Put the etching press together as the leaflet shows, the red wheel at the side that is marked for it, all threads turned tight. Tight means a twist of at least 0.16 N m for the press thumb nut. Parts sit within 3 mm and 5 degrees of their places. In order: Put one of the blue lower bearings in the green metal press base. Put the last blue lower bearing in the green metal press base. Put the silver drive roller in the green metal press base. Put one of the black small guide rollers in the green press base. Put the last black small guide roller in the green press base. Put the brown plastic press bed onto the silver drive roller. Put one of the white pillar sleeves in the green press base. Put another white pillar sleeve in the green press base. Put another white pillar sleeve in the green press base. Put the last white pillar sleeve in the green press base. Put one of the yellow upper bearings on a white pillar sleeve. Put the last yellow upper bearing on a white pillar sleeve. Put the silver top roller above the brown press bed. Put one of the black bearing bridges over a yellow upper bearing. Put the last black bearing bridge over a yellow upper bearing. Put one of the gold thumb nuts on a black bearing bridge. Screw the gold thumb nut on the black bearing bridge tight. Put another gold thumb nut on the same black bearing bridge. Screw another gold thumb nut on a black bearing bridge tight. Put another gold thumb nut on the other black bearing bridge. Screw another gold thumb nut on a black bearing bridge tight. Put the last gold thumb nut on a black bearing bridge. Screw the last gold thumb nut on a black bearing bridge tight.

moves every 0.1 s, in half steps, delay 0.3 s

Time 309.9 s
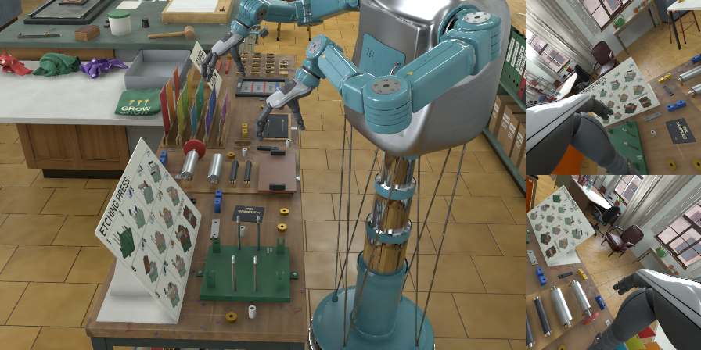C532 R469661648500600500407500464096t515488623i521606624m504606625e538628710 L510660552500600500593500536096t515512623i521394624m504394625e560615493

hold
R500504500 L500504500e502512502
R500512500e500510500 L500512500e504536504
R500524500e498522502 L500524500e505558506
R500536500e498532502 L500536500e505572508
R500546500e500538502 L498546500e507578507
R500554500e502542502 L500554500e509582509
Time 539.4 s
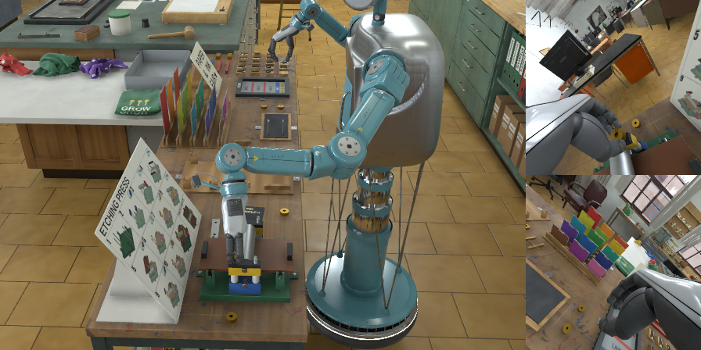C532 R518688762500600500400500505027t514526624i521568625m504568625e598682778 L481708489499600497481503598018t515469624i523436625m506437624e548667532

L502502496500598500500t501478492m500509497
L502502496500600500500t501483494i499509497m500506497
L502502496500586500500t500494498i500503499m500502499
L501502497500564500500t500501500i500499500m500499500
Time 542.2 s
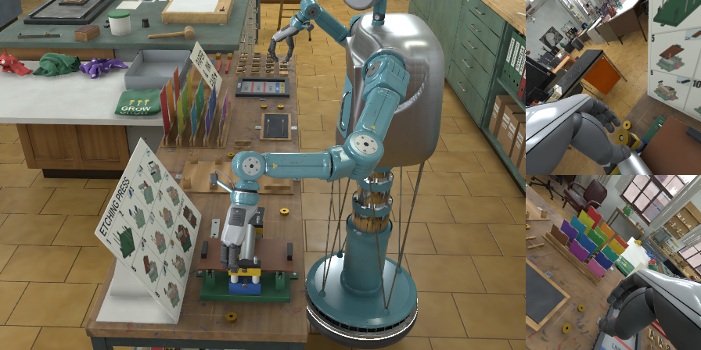C532 R518688762500600500400500505027t514526624i521568625m504568625e598682778 L482709485502599510521489597036t516481625i524430625m506430625e556664526

L456500504t505492499
L464500525t507496500
L480502539t506501501
L504502539t505506501
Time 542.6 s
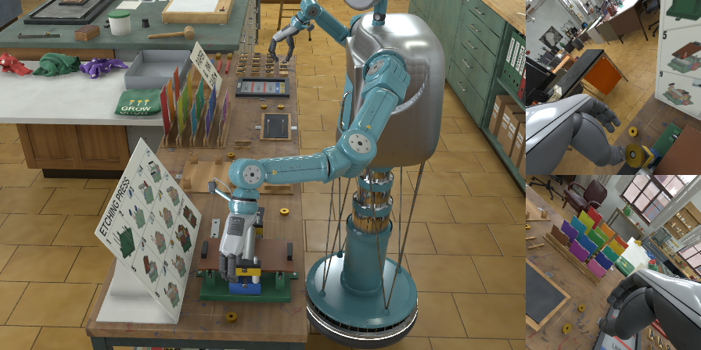C532 R518687762500600500400500504027t514526624i521568625m504568625e598682778 L481709478503599510521489597031t510476624i524430625m506430625e551663529

L519500530t502509502
L531500515t498510502
L536500498t496509501
L533502481t493506500
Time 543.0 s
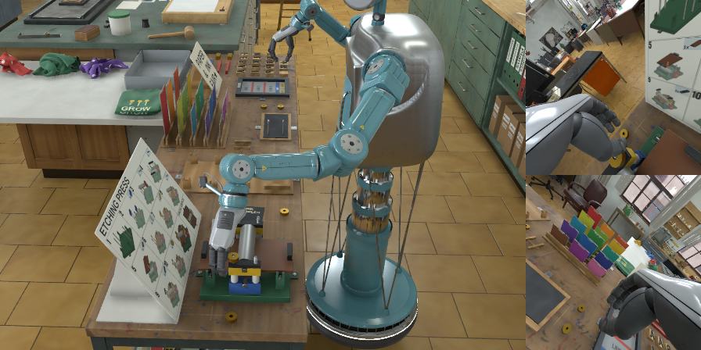C532 R518688762500600500400500505027t514526624i521568625m504568625e598682778 L476709484502599510521490597023t519468623i524430625m506430625e549665530

L521504468t493501500
L501504461t493497500
L482502464t496493499
L467502482t500490499
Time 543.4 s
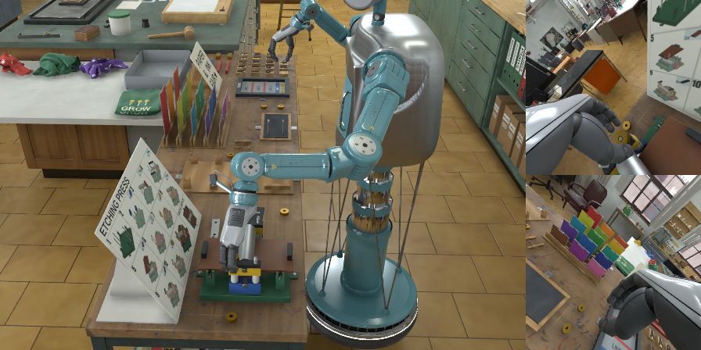C532 R518688762500600500400500505027t514526624i521568625m504568625e598682778 L482709485502599510521490597038t520483625i524430625m506430625e556664527

L458502503t504490499
L464500525t508493500
L477500541t510498501
L499500542t509505502
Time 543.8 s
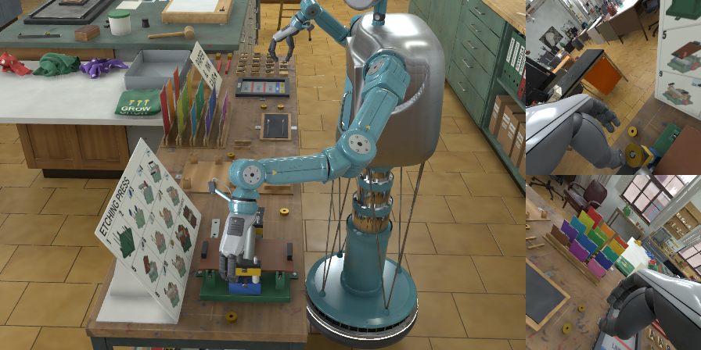C532 R518687762500600500400500504027t514526624i521568625m504568625e598682778 L481710478503599510521489597036t507481624i524430625m506430625e551664529

L520502535t506511503e539502480
L534500515t501513503
L537502500t498512502
L530504481t494508501
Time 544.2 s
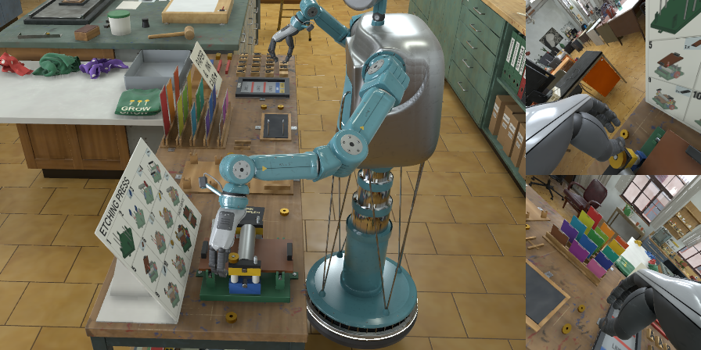C532 R518688762500600500400500505027t514526624i521568625m504568625e598682778 L476709484502599510521490597021t518466622i524430625m506430625e548665531

L521504468t493503500
L502504462t494498499
L482502464t495493499
L466502480t499489499
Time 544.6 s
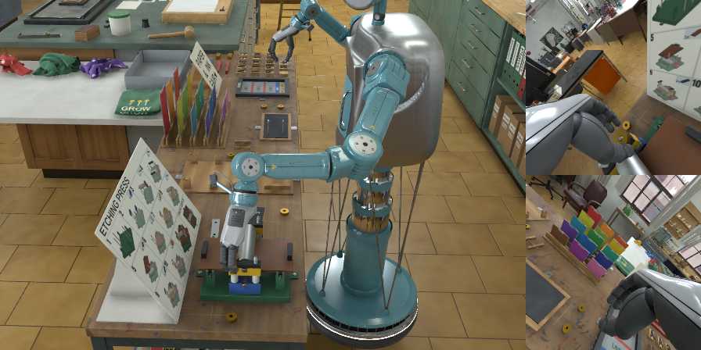C532 R518688762500600500400500505027t514526624i521568625m504568625e598682778 L482710485502599510521490597038t520483625i524430625m506430625e556664526

L457500501t504488499
L464500525t509491499
L475500542t513496500
L497500543t511504502
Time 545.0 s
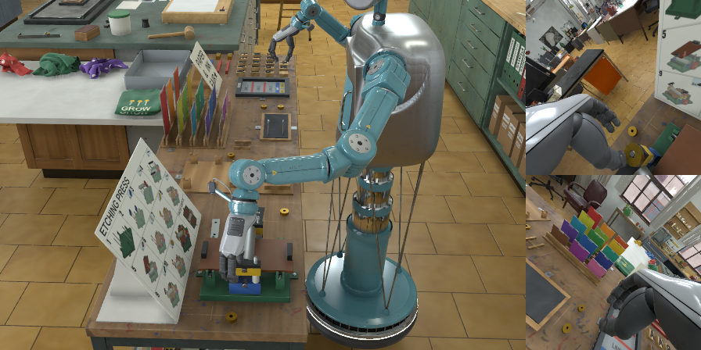C532 R518687762500600500400500504027t514526624i521568625m504568625e598682778 L481710478503599510521489597038t507483624i524430625m506430625e551663529

L520500535t506510503
L532500516t501512503
L536502498t498511502
L530504481t494508501
